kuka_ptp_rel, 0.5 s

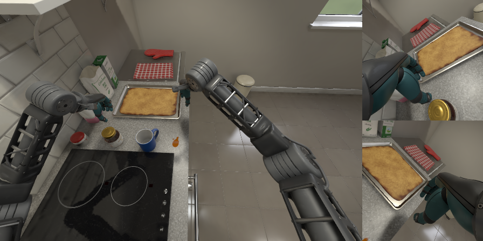R joints 73 13 -57 78 44 -84 34, 656 4 1085, -1 0 -100, 95 30 -1, 43, tips 15 18 125, 21 77 125, 4 76 125, -12 77 122. L joints 38 50 -17 112 46 -94 30, 561 340 1076, -1 -1 -100, -100 -7 1, 45, tips 15 -17 124, 21 -77 125, 4 -77 125, -12 -77 122. Torso joints 357. Base. Camera 232 3 1511, 58 3 -82, 5 -100 0

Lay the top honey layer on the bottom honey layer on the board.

R: PTP_REL {A1 0.22, A2 -11.85, A3 -1.00, A4 -20.57, A5 5.56, A6 13.55, A7 -21.33}
R: GRIP(36.8)
R: SET_thumb({thumb_x 0.3, thumb_y 4.6, thumb_z -0.2})
R: SET_index({index_x 0.0, index_y -0.7, index_z -0.2})
R: SET_middle({middle_x 0.0, middle_y -2.6, middle_z -0.2})
R: SET_ring({ring_x 0.0, ring_y -3.4, ring_z 0.1})
L: PTP_REL {A1 10.46, A2 -10.39, A3 -8.17, A4 -24.48, A5 -8.45, A6 9.44, A7 -5.98}
L: GRIP(39.0)
L: SET_thumb({thumb_x 0.3, thumb_y -3.7, thumb_z -0.3})
L: SET_index({index_x 0.0, index_y 0.5, index_z -0.2})
L: SET_middle({middle_x 0.0, middle_y 1.4, middle_z -0.3})
L: SET_ring({ring_x 0.0, ring_y 2.3, ring_z 0.1})
